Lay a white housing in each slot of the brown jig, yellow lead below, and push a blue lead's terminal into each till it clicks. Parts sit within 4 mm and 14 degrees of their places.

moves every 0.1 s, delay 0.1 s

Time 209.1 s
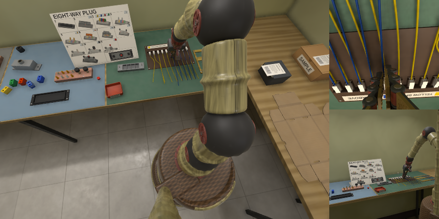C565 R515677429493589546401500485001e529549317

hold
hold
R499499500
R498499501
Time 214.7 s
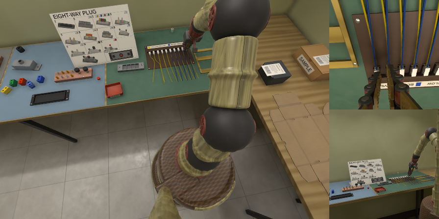C565 R540672438493589546401500484010e538550320

R557502502500499499500
R557502502
R556501503
R553501503
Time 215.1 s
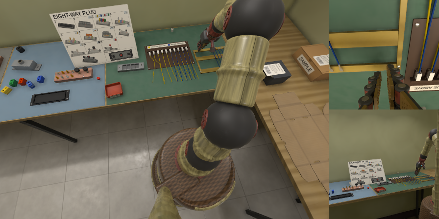C565 R564673439492589546401500483010e548553323

R544501502
R531500501
R517499500
R507498499
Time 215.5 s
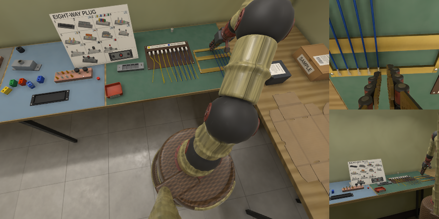C565 R582674440492589546401500483010e556557325

hold
hold
R499498499
hold
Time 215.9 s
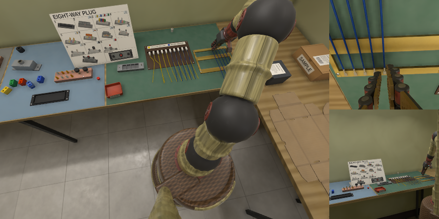C565 R584674440493589546401500484010e557557326

hold
R499498499
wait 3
R499502498
R499506498
R499509498
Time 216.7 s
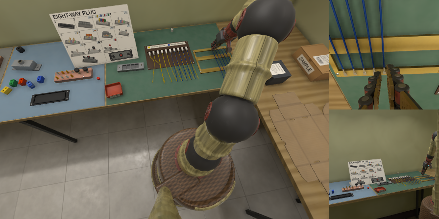C565 R584675440493589546401500484010e557557326

R500509499
R500508498
R500506498
R499503498
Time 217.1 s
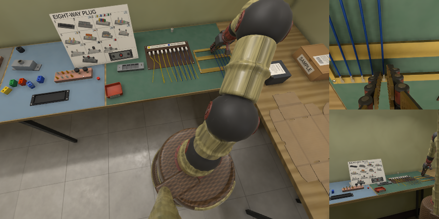C565 R584679440493589546401500484010e557559327

hold
R499500499
R499500499500500500490
hold
hold
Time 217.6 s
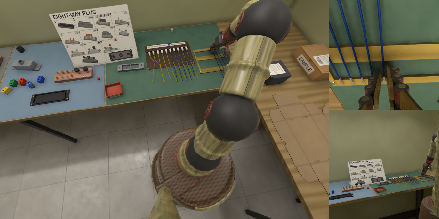C565 R584680440493589546401500484010e557559328

hold
hold
hold
hold
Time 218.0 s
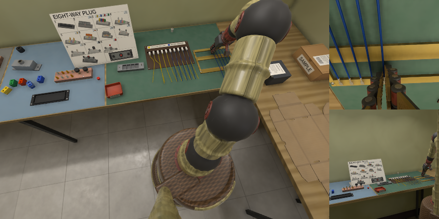C565 R584680440493589546401500484002e557559328

hold
hold
hold
hold
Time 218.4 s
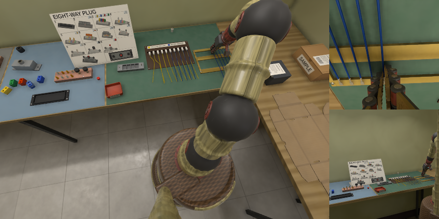C565 R584680440493589546401500484001e557559328

hold
R500489499
R500478499
R500462499
R497453498
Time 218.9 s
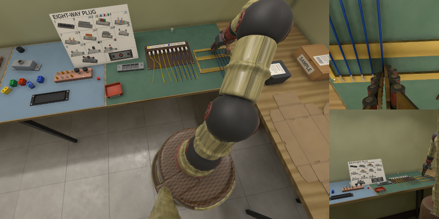C565 R584677440493589546401500484001e557558326

R491447496
R482450494
R470458491
R459468489
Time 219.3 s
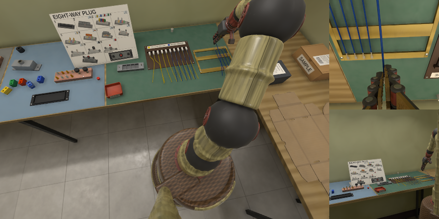C565 R580657439493588546401501484001e552549319

R451482486
R447491485500500501500
R446497485
R447499485
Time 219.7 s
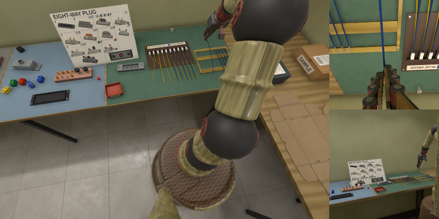C565 R561649434493588546401501484001e544543310

R447500484
R447499484
R447499484
R447500484
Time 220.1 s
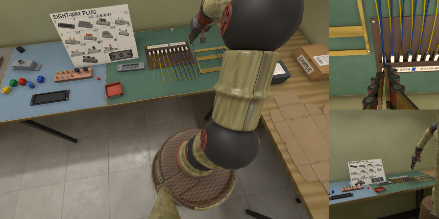C565 R539649429493588546401501484001e537540303

R447505486500501501500
R448511489
R456524494
R467534501
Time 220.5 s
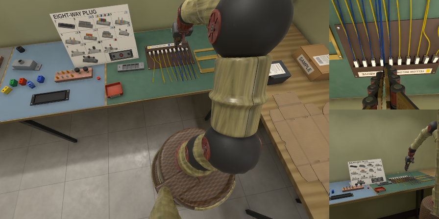C565 R518652424494588546401501486001e531539301

R482542506
R493542509
R500534508
R501524506
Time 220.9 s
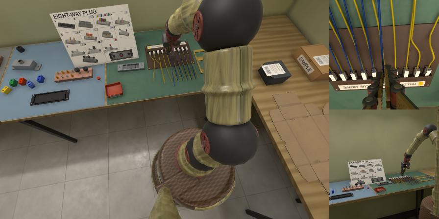C565 R508668426493589546401500485001e527545310

R501516504
R501513503
R501508501
hold
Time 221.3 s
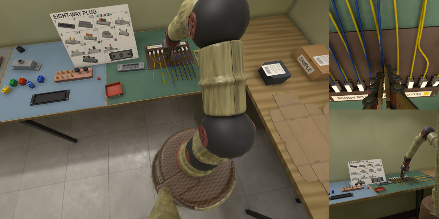C565 R508677428493588546401500485001e526549316

hold
hold
hold
hold
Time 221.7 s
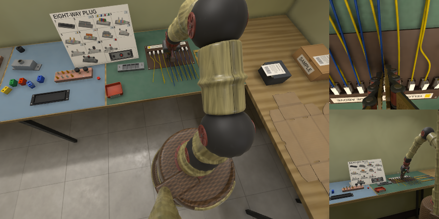C565 R508678428493588546401500485001e526549317

R501498500
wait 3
R499499500
R498500500
R498501501
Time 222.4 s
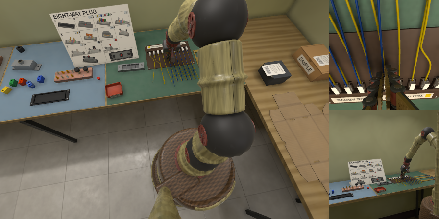C565 R508678428493588546401500485001e526549317

R499501502
R500500502
R500499502
R500498503
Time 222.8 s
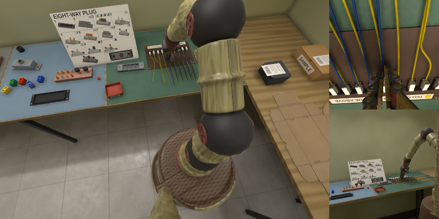C565 R508679429493588546401500485001e526550318

R499498503
R499498503
R499498502
R500498501
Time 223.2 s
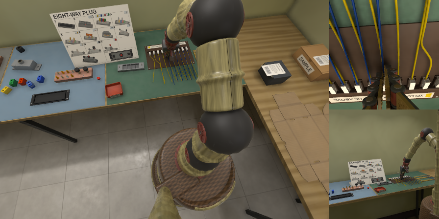C565 R507679431493588546401500485001e526550319

hold
hold
hold
R500498503
R499498507
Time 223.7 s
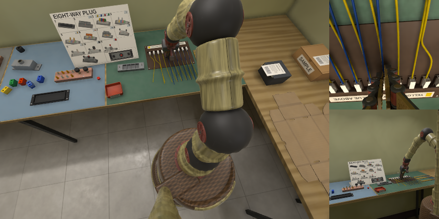C565 R507679431493588546401500485001e526551320

R498498509
R498498508
R498497507501500500500
R499496507502500500500
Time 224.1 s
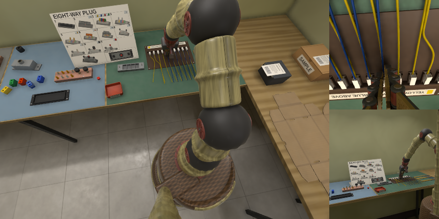C565 R507679435493588546401500485001e525552322

R499496507503500500500
R498495510
R498495511504500501500
R498495512
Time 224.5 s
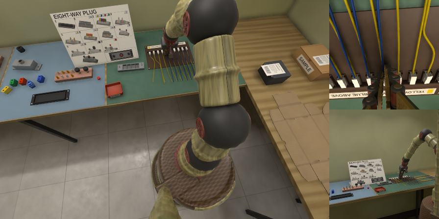C565 R506679437494588546401500485001e525552324

R498495512
hold
hold
R499496508503500501500
R500497505502500501500
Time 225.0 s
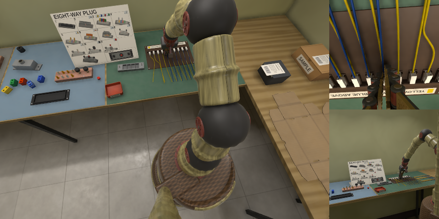C565 R506679437493588546401500485001e524553325

R500498502501500500500
R501498499
R501499498
R501499497
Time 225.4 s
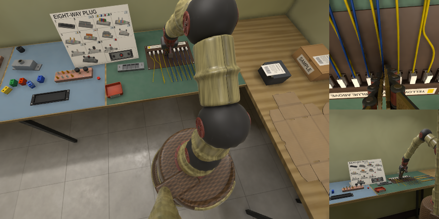C565 R506679436494589546401501486001e525552323

hold
R501499498499500500500
hold
hold
